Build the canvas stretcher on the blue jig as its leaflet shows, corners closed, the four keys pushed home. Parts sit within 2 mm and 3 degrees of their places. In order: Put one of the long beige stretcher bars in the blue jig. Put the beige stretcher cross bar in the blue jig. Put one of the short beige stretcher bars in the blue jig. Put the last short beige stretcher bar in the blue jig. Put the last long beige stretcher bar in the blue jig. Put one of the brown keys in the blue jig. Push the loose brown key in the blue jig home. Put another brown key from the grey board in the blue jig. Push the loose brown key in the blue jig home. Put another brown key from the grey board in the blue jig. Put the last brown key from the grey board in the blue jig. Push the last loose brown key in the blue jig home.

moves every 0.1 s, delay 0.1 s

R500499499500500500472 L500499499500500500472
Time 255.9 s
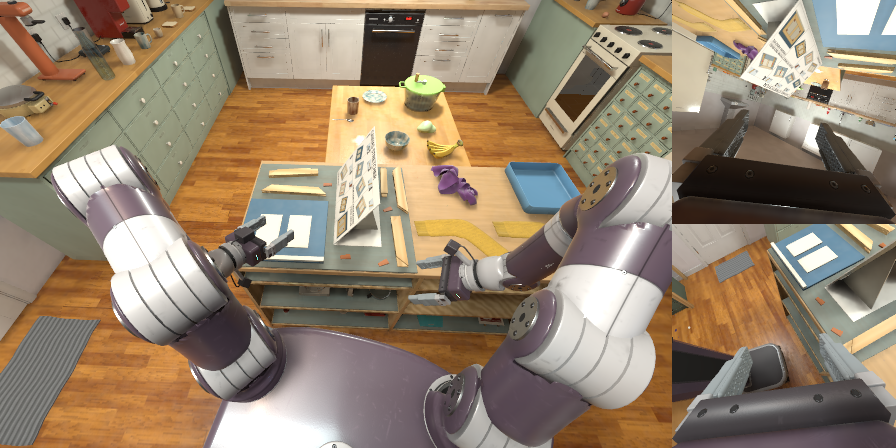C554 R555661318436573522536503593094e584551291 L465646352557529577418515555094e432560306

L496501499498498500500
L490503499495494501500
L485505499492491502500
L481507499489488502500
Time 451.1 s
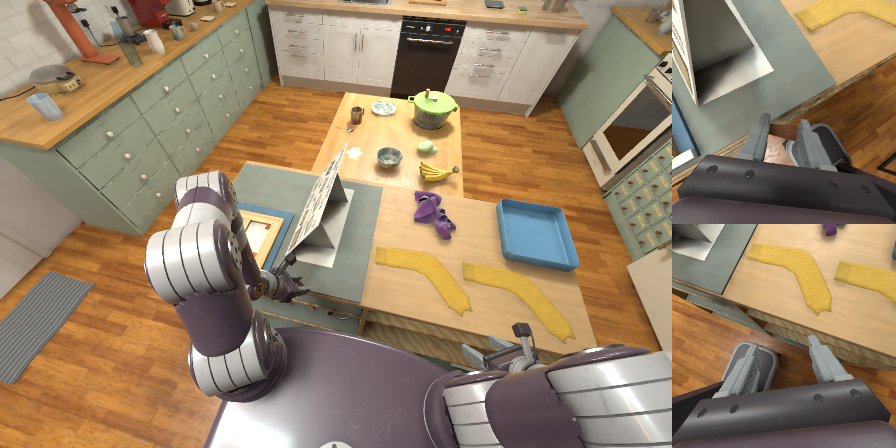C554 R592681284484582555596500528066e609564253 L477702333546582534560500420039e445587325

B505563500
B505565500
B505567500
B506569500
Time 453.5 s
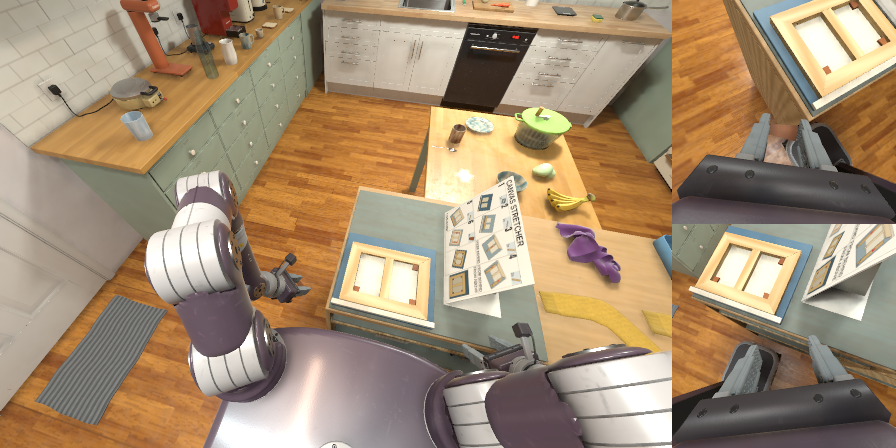C554 R593680284485582555596499528066e611564253 L478703333546582534559500420039e447587325

hold
hold
hold
hold
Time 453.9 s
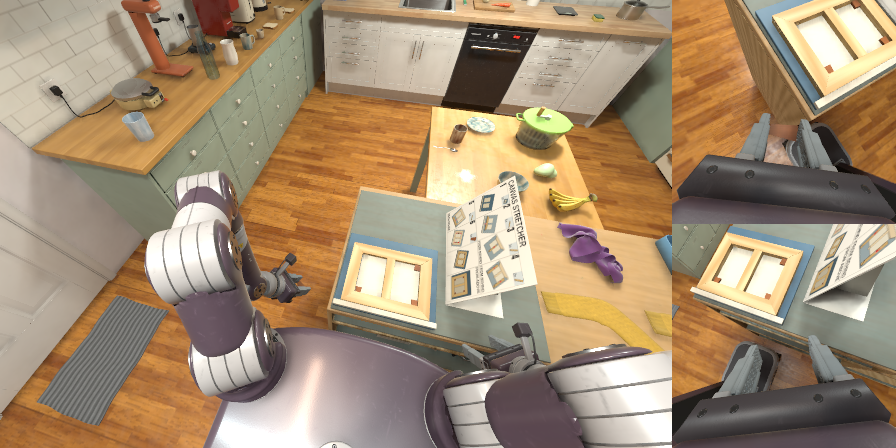C554 R593681284485582555596499528066e609564253 L477702333546582534560500420039e446587325

hold
L511500506500505500500
L524501513500511500500
L535502518500515500500
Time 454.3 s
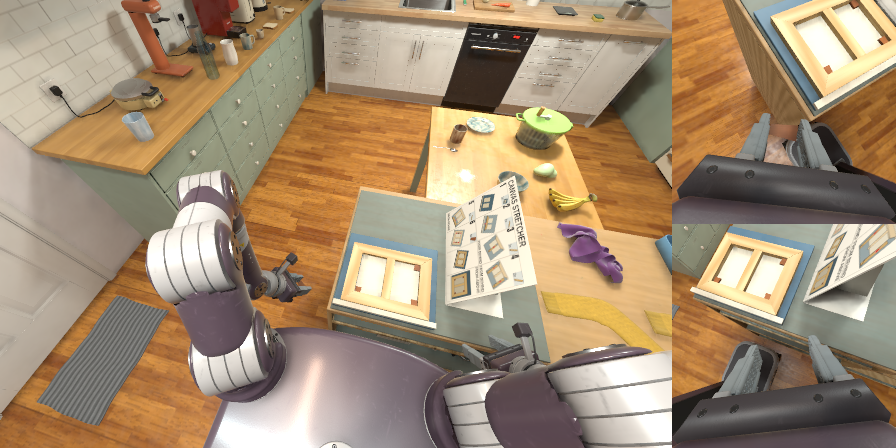C554 R593681284485582555596499528066e610564253 L480703334547582533557500418039e449587326

L541502521500517499500
L544504523500519499500
L543505523500519499500
L542506523501519499500
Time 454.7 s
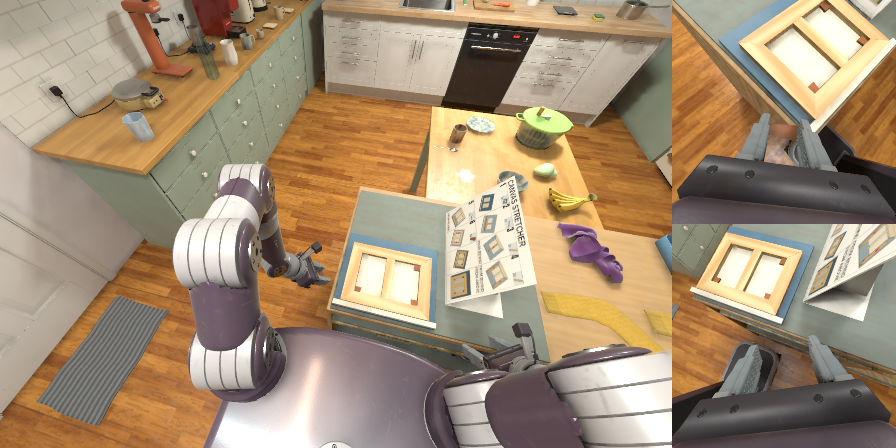C554 R593681284485582555596500528066e609564253 L496705343553582519534500406039e464588332

L541508522501519500500
L541509522500519500500
L541510522500519499500
L540512522500518499500
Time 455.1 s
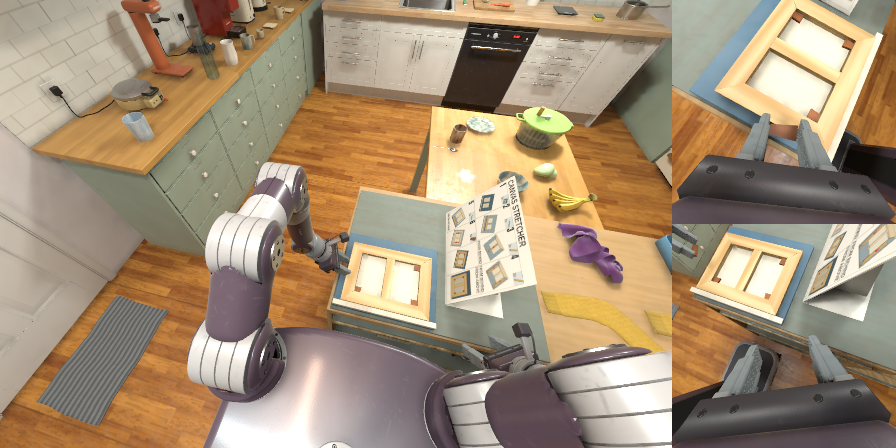C554 R593681284485582555596499528066e609564253 L515709354557582503506500400039e478593338

L536512520501516500500
L528509516501513500500
L518506510501509499500
L510503506501506499500
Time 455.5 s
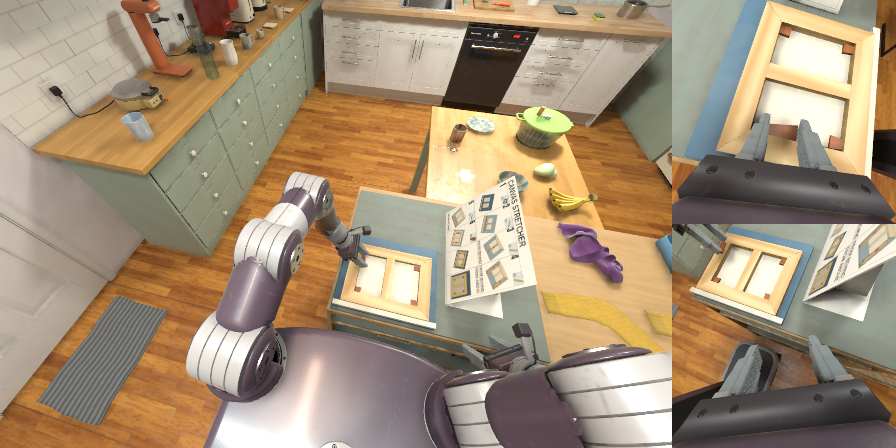C554 R593681284485582555596500528066e609564252 L531714362556582489481499402039e488604341

L504501503
L501500501500501500500
hold
hold
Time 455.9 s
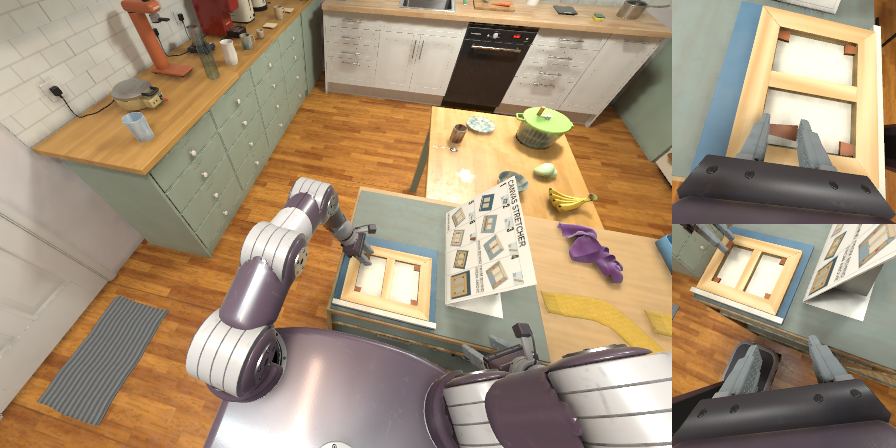C554 R593681284485582555596500528066e609564253 L534715364555582486475500403039e490607341

hold
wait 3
L498499499
hold
hold
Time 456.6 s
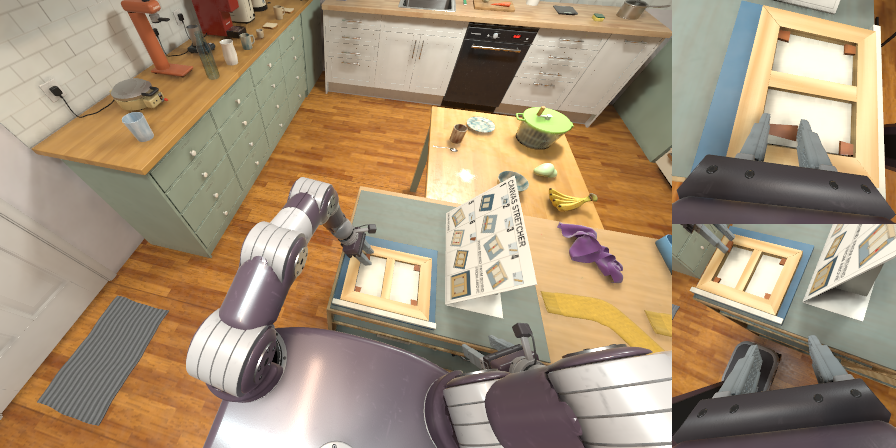C554 R593681284485582555596500528066e609564253 L534715364555582486475500403039e490607341

hold
L494503499
L490507499499499500500
L490506499
L494503500
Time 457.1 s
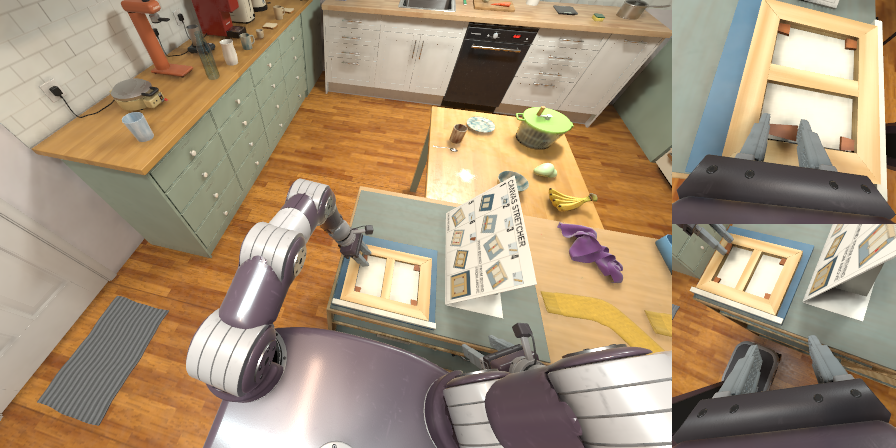C554 R593681284484582555596500528066e609564253 L531717364555582485476499403039e488609342

L497501499500500501500
L499499499
hold
hold
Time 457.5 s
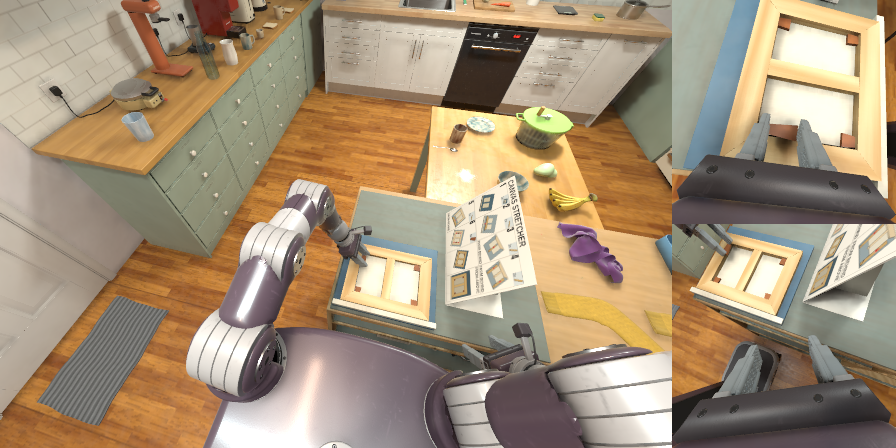C554 R593681284485582555596500528066e609564253 L530718364555582485476499403039e488609342

hold
L500506499
L502512498500501500500
L501511499
L498507500
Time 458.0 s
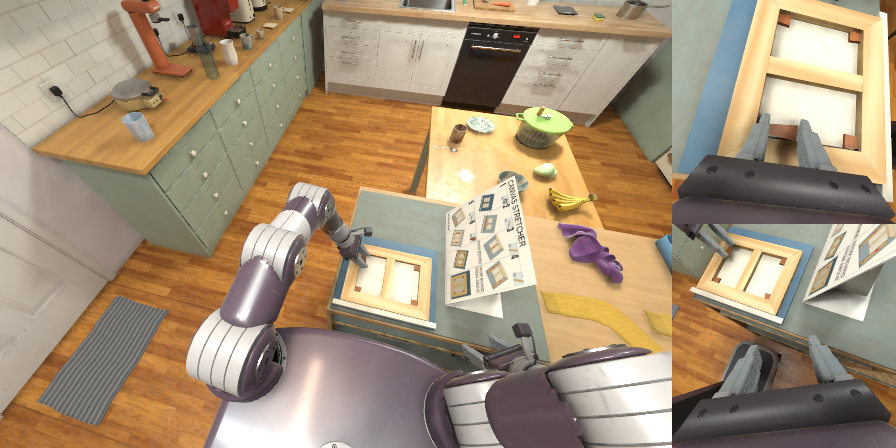C554 R593681284485582555596500528066e609564253 L531721364555582485475498403039e488612342

L497503500
hold
hold
hold
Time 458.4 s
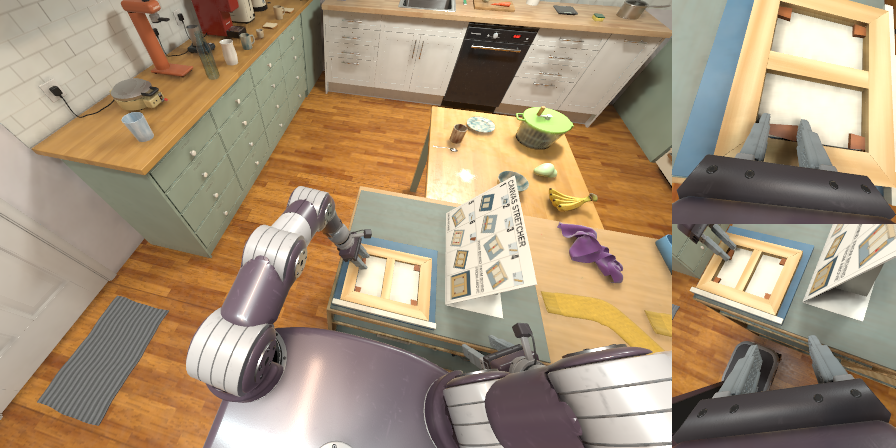C554 R593681284485582555596500528066e609564253 L531723364555582485475499403039e488614342

L499499499500500500514
L499499499500500500506
hold
hold
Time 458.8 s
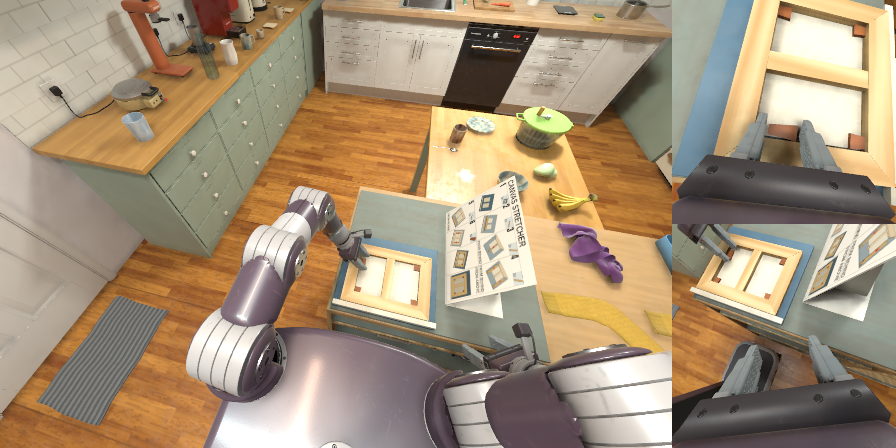C554 R593681284485582555596500528066e609564253 L531723364554582485475498403045e488614342

L500496500
L500490500
L500489499502499499500
L499493499505497498500
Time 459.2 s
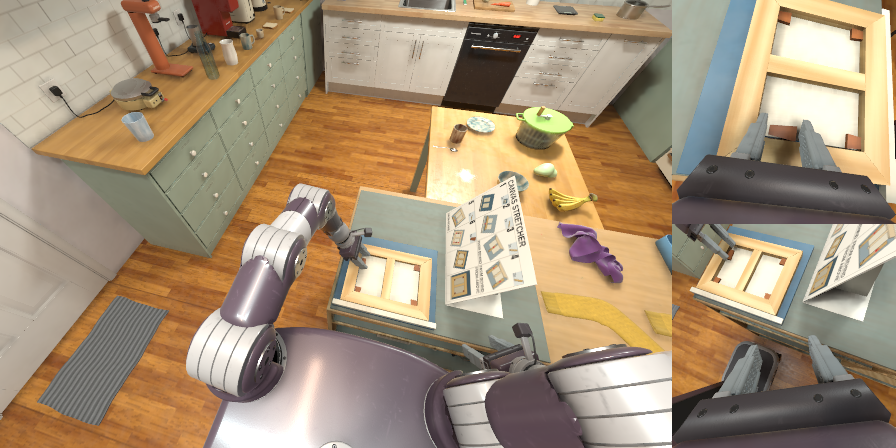C554 R593681284485582555596500528066e609564252 L531720364555582485475499403045e488613342

L499497498507495498500
L499499499508494498500
L499500499508495498500
L498499499506496498500
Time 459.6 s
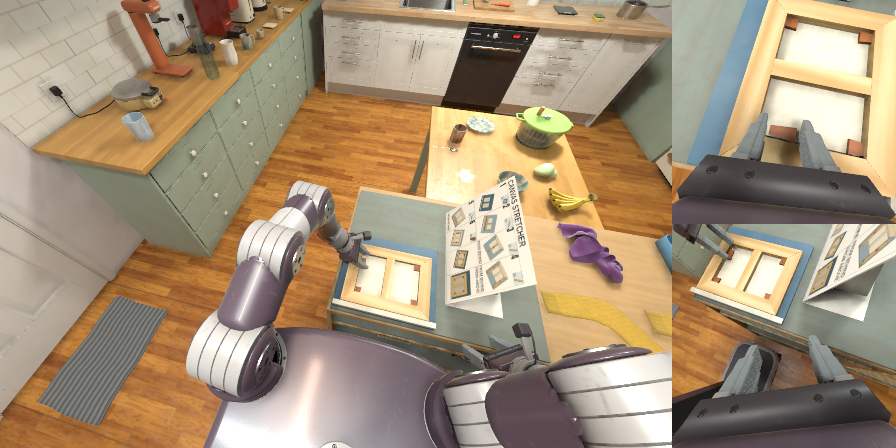C554 R593681284485582555596500528066e609564253 L531720364558582498483510402045e488609340

L498499499503498499540
L499500499501499500540
L499499499500500500535
L499499499
